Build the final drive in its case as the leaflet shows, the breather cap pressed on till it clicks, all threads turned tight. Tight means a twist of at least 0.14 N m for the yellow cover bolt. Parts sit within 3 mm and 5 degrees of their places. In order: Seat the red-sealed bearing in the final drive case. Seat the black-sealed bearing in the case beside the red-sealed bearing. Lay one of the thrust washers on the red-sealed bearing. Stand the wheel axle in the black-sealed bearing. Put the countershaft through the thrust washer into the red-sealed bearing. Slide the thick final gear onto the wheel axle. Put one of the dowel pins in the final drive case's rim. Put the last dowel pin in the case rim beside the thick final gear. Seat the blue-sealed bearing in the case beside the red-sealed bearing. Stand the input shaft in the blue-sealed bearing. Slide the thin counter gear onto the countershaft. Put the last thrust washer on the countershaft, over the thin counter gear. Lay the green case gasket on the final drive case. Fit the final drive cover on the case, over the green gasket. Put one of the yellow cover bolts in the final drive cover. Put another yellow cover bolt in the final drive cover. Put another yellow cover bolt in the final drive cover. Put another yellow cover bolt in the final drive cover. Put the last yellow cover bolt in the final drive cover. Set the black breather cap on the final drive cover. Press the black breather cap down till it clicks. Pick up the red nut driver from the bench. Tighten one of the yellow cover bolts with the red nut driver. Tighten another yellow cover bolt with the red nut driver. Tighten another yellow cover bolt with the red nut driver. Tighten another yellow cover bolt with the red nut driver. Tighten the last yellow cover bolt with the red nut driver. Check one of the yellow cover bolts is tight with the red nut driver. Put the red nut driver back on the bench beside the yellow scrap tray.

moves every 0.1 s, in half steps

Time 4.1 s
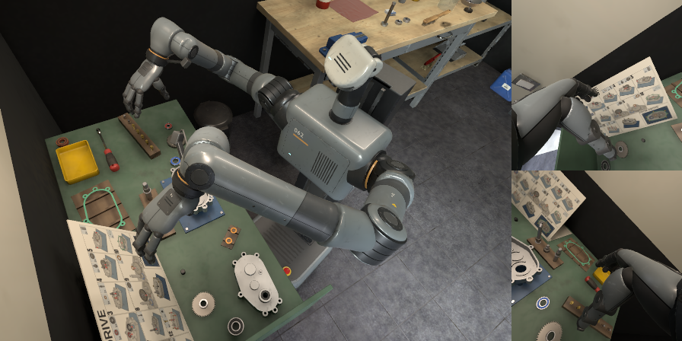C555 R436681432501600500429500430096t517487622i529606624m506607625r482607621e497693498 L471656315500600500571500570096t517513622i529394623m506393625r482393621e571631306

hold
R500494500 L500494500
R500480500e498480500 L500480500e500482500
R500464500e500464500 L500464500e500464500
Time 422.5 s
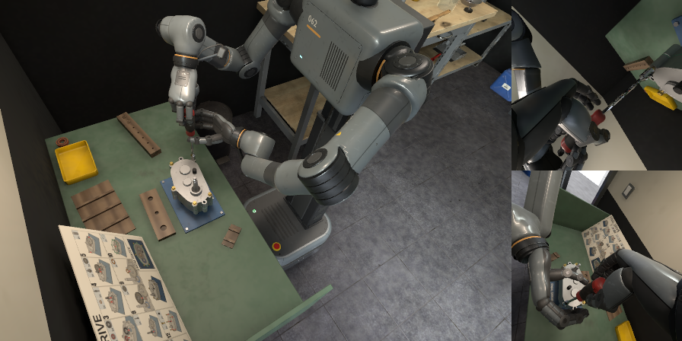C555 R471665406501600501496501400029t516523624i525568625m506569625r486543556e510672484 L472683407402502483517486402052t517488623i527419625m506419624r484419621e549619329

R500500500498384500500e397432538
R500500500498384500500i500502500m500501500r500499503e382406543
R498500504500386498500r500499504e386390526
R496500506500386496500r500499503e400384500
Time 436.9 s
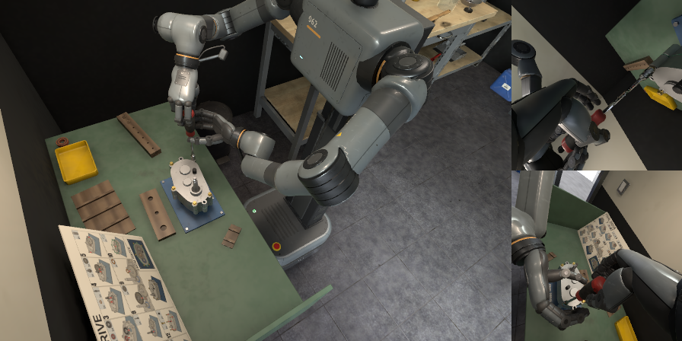C555 R471665406501600501479501402031t516523624i526571625m506571625r487541560e492653507 L472683407402502483517486402052t517488623i527419625m506419624r484419621e549619329

R500500500500488500500r500499506
R500500500500468500500r500499505
R500500502500440498500t501499500r500500504
R500502502500412498500
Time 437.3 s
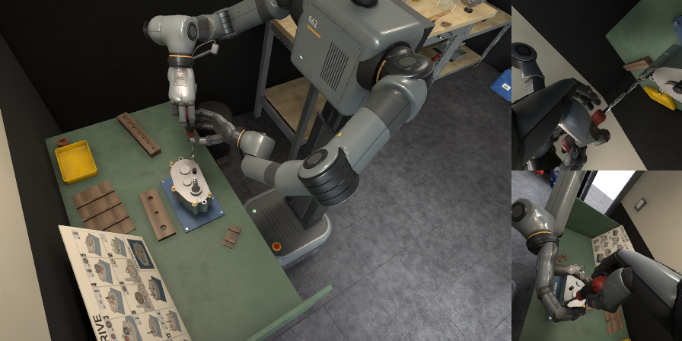C555 R471666407501600501512501401032t517523624i526571625m506571625r487540566e490652506 L472683407402502482517486402052t517488623i527419625m506419624r484419621e549619329

R498500500500396500500e466486447
R498500500500390500500
R500500498500390498500
R500500498500388498500e443438438
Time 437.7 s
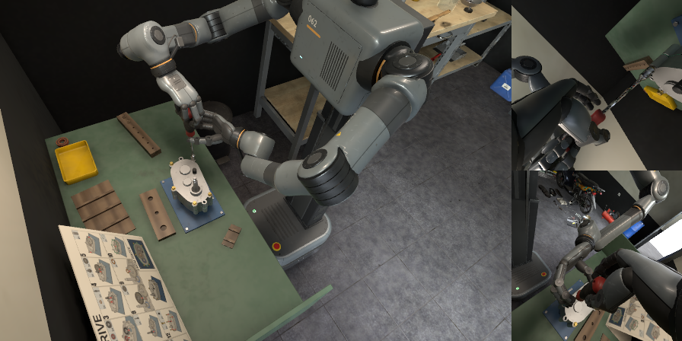C555 R471666407501600500582499442032t517522624i526571625m506571625r487540566e482647493 L472683407402502482517486402052t517488623i527419625m506419624r484419621e549619329

R500498498500388500500e436408447
R498498502500390500500e442398445
R498500502500402500500e458410445
R498500500500424500500e473428454
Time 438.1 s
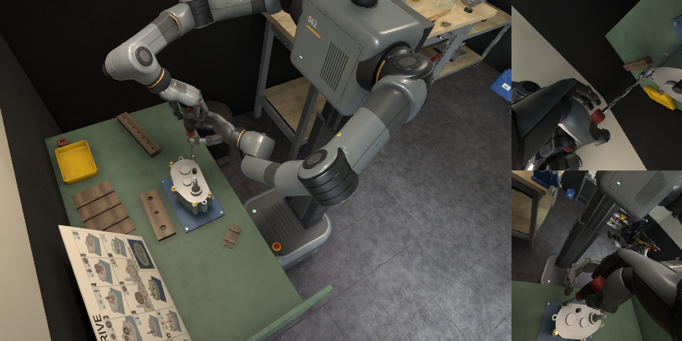C555 R470666407501600500599499516032t517522624i526571625m506571625r487540566e470628481 L472683407402502482517486402052t517488623i527419625m506419624r484419621e549619329

R500500500500450500500t500506500i499494500m500495500
R500498502500478500500e495480488
R500500500500494500500t500502500i499494500m500495500
Rt500499499i499494499m500500499
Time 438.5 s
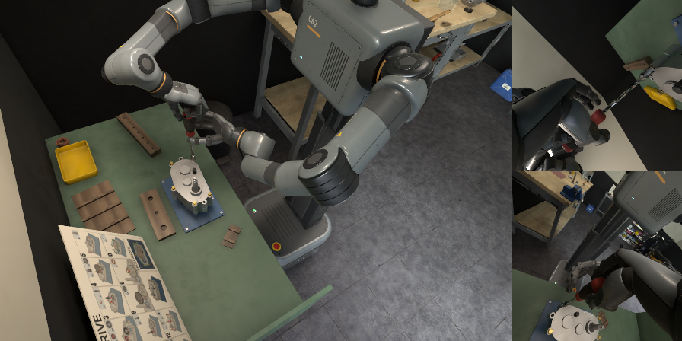C555 R470665407501600501595499532027t517523624i525566625m506569625r487540566e469621477 L472683407402502482517486402052t517488623i527419625m506419624r484419621e549619329

Rt500507498i500497499m500496498
Rt501515497i500496499m500495498r500500497
Rt501516497
Rt501514497m500494498r500500497
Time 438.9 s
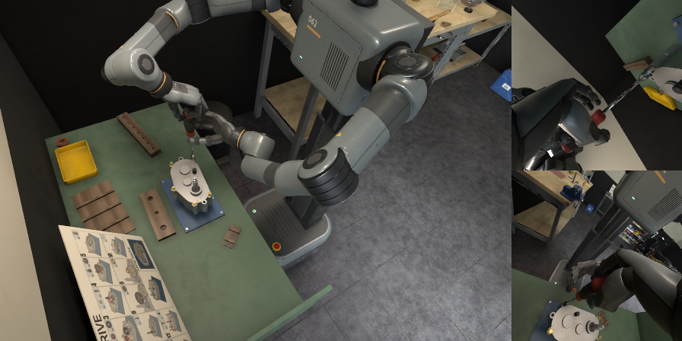C555 R470666407501600501595499531025t517525624i525566625m506569625r487540564e469622477 L472683407402502483517486402052t517488623i527419625m506419624r484419621e549619329

R502500502500512500500t501512497i500495498r500500497
R502500502500532500500m500493498r500500497e498488528
R500500502500560500500
R500500502500588500500t501513497i500494499m500492498r500500497
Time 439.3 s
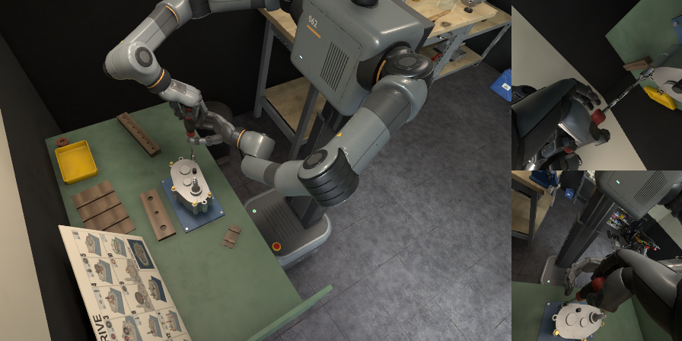C555 R470666407501600501600499499025t517525623i525565624m506569625r487540561e468620482 L472683406402502483517486402052t517488623i527419625m506419624r484419621e549619329

R502500502500604500500t501515496i499493498
R502500502500610500500t501517496m500491497r500501497e525510600
R502500502500612500500
R502500500500612500500t502517496
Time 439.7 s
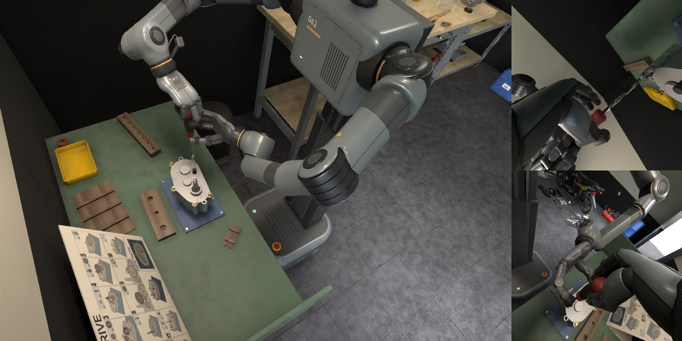C555 R470666407501600502567501426025t516525624i525565624m506569625r487541558e473622502 L472683407402502483517486402052t517488623i527419625m506419624r484419621e549619329

R502500498498610500500r500501499
R502500498498604502500
R502500498498590500500
R500498498498558500500
